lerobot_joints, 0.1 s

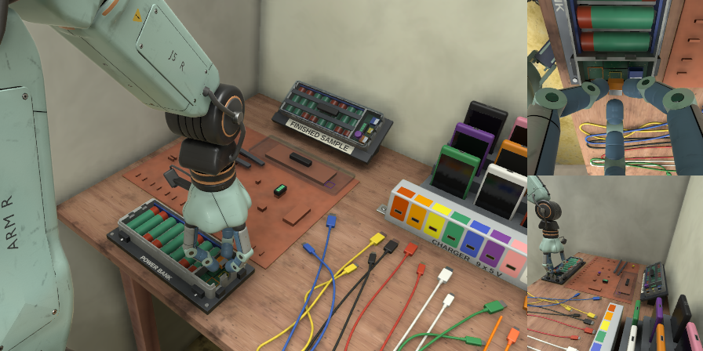R joints 33 -1 134 2 39 43, 238 -184 57, -6 -7 -100, 24 -97 5, 14, tips 0 -16 147, 14 9 147, -12 7 146. Torso joints 150. Camera -254 -161 608, 78 -12 -62, -13 -99 4
{"j1.pos": 32.5, "j2.pos": -1.0, "j3.pos": 133.6, "j4.pos": 1.6, "j5.pos": 38.7, "j6.pos": 42.7, "grip.pos": 10, "thumb_x.pos": 0.0, "thumb_y.pos": -15.6, "thumb_z.pos": 147.2, "index_x.pos": 14.1, "index_y.pos": 8.5, "index_z.pos": 146.8, "middle_x.pos": -12.0, "middle_y.pos": 6.5, "middle_z.pos": 146.0, "t1.pos": 150.0}

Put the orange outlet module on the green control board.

{"j1.pos": 32.9, "j2.pos": -1.5, "j3.pos": 134.4, "j4.pos": 2.1, "j5.pos": 38.8, "j6.pos": 42.3, "grip.pos": 8, "thumb_x.pos": 0.0, "thumb_y.pos": -13.4, "thumb_z.pos": 146.4, "index_x.pos": 12.4, "index_y.pos": 6.2, "index_z.pos": 145.9, "middle_x.pos": -11.9, "middle_y.pos": 6.4, "middle_z.pos": 146.0, "t1.pos": 150.0}
